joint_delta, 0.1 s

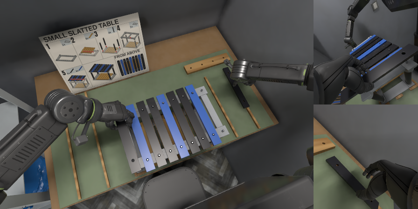R joints 84 61 -119 96 52 -81 136, 469 -434 97, 0 1 -100, 7 -100 -1, 40, tips 12 13 105, 20 65 106, 5 65 105, -9 34 55, -18 33 50. L joints 89 61 -90 118 117 -62 -38, 396 141 287, -14 -1 -99, -1 100 -1, 25, tips 13 -20 105, 20 -57 106, 5 -58 105, -9 -36 47, -18 -35 43. Torso joints 851. Base. Camera 212 102 847, 35 -15 -92, -35 -94 2

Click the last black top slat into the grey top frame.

R496460472432547513543500t500500499m500500501r500500499l500500500 L486503493511497503483485t504479494i498516495m500503499r500500500l500500500 T499 B500500500
